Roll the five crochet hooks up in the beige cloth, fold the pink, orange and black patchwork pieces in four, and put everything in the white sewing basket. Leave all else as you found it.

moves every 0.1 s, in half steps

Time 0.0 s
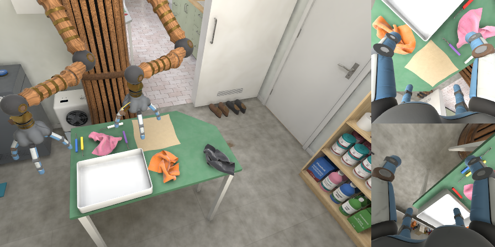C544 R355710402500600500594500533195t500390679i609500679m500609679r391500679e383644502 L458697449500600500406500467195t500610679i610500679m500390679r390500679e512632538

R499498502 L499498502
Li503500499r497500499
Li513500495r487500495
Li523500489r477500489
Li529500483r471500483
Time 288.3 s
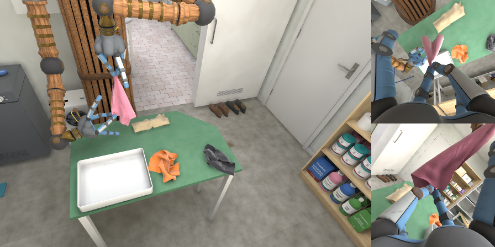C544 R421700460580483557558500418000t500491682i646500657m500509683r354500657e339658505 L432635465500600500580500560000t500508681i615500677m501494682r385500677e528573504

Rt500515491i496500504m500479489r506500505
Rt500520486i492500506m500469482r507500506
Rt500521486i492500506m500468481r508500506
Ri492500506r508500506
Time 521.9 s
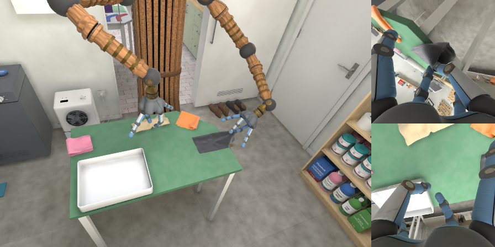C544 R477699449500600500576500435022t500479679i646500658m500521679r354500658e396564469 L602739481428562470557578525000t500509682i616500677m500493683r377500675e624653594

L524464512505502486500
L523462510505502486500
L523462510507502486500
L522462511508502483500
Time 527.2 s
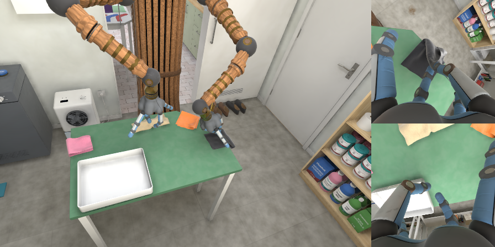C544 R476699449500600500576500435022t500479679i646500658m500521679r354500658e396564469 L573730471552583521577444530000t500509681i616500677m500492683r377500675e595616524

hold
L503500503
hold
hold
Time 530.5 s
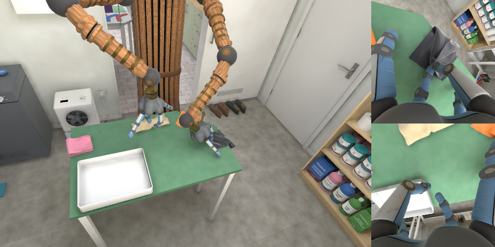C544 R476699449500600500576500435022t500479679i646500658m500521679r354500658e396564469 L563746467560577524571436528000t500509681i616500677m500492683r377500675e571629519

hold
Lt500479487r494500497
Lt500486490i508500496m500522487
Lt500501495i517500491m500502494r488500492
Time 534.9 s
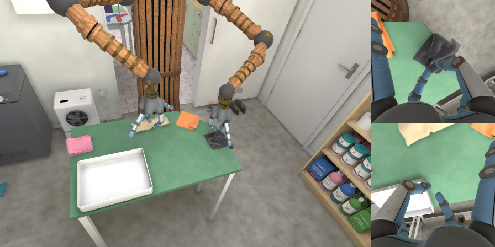C544 R477699449500600500576500435022t500479679i646500658m500521679r354500658e396564469 L575728475503600501594497533022t500521679i645500659m500479679r354500658e627617553

L510494508496500509500
L503498505499500504500
hold
hold
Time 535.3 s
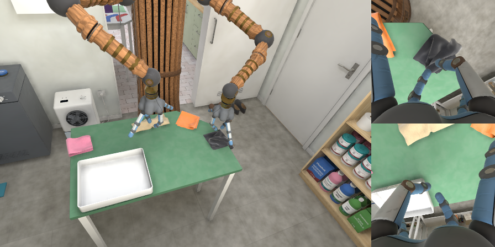C544 R476699449500600500576500435022t500479679i646500658m500521679r354500658e396564469 L576727476500600500594500533022t500521679i645500659m500479679r354500658e630618557

hold
L505498505499500502500t500503500m500496500
L514500507496500507500t500504500e510502516
L529502509493500514500
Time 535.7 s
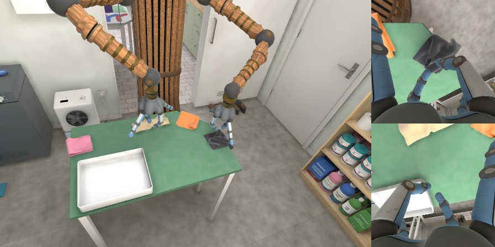C544 R476699449500600500576500435022t500479679i646500658m500521679r354500658e396564469 L578728476496600498594504533028t500524679i645500659m500476679r354500658e631618559

L542502511491500521500
L554504516491500527500
L559504519489500530500
L561504519488500532500
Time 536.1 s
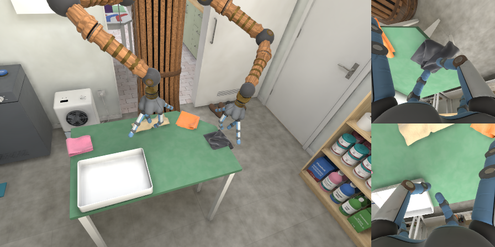C544 R477699449500600500576500435022t500479679i646500658m500521679r354500658e396564469 L589729479476597491591525532030t500525679i645500659m500475679r354500658e638622576

L560508517488498532500e510538574
L558512515487498530500e500540562
L553514513487500530500
L549520512488500532500
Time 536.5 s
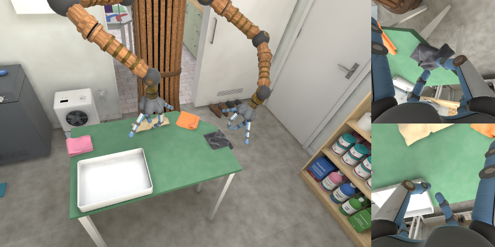C544 R477699449500600500576500435022t500479679i646500658m500521679r354500658e396564469 L601731482454587483582549529030t500525679i645500659m500475679r354500658e638631591

L546528510490498532500
L544534509489498530500
L539536508489498530500
L538536509489498530500
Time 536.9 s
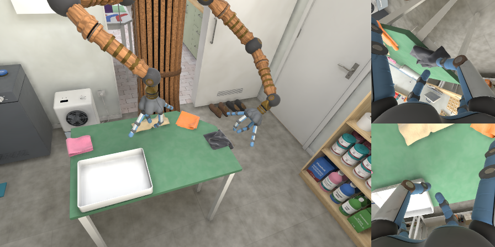C544 R477699449500600500576500435022t500479679i646500658m500521679r354500658e396564469 L610738483435572476567570525030t500525679i645500659m500475679r354500658e631644594

L538534509489498528500
L533530508490498523500
L526524505493498521500
L520518505496498516500
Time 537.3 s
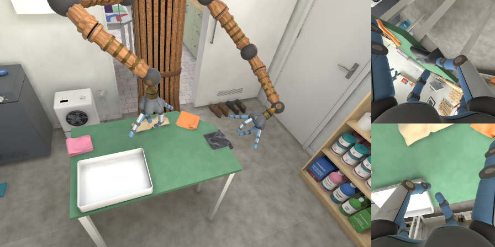C544 R477699449500600500576500435022t500479679i646500658m500521679r354500658e396564469 L617744484423557470553582521030t500525679i645500659m500475679r354500658e623650583

L514512505497498511500
L505506505497500505500
hold
hold
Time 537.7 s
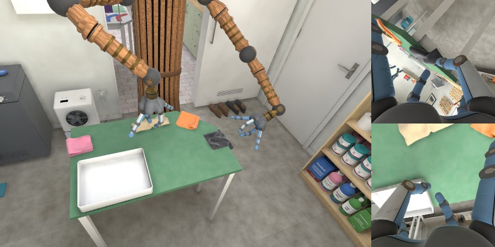C544 R477699449500600500576500435022t500479679i646500658m500521679r354500658e396564469 L618746484421553469549585519030t500525679i645500659m500475679r354500658e619651575

hold
hold
hold
L492496502
hold
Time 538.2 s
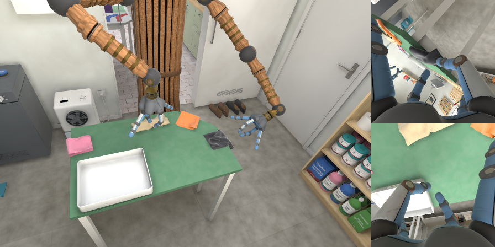C544 R477699449500600500576500435022t500479679i646500658m500521679r354500658e396564469 L618746484421553469550585519030t500525679i645500659m500475679r354500658e619651575

hold
hold
L497496505501496504500t500499500m500501500
L495498505502494506500
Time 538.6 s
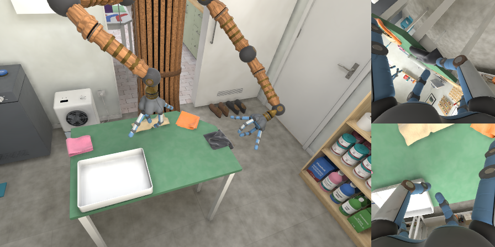C544 R477699449500600500576500435022t500479679i646500658m500521679r354500658e396564469 L618746484421553469549585520030t500525679i645500659m500475679r354500658e619651576

L494502508503490510500
L492504508506486515500
L490506511507482519500
L490508511506478521500
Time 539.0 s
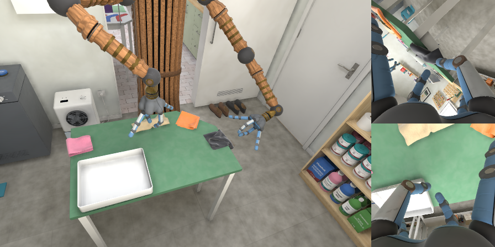C544 R477699449500600500576500435022t500479679i646500658m500521679r354500658e396564469 L617747485419545462537589528028t500524679i645500659m500476679r354500658e616653575

L489508513506478521500
L489506513508478521500
L489506513508478523500
L489508513508478523500
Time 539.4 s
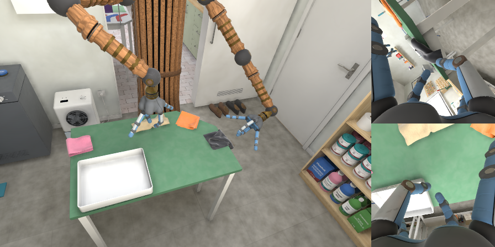C544 R477699449500600500576500435022t500479679i646500658m500521679r354500658e396564469 L616749487420536452519591537028t500524679i645500659m500476679r354500658e612658575

L487506512506478523500
L487506512506478521500
L487506512508478521500
L489504513508478523500
